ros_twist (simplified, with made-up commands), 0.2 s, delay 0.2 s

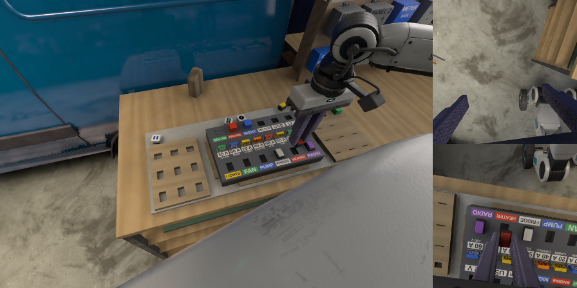R 315 -378 97, 0 0 -100, 20 98 0, 19. L 349 400 276, 0 0 -100, 20 -98 0, 128. Base. Head -28 53. Camera 135 -34 504, 53 -28 -80, -47 -88 0

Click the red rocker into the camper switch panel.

right_twist: {linear: {x: -0.003, y: -0.001, z: -0.006}, angular: {x: 0.00, y: 0.00, z: 0.00}}
right_gripper: {position: 0.000}
left_twist: {linear: {x: 0.000, y: 0.000, z: 0.000}, angular: {x: 0.00, y: 0.00, z: 0.00}}
left_gripper: {position: 0.128}
cmd_vel: {linear: {x: 0.000, y: 0.000}, angular: {z: 0.00}}
head: {pan: 0.00, tilt: 0.00}
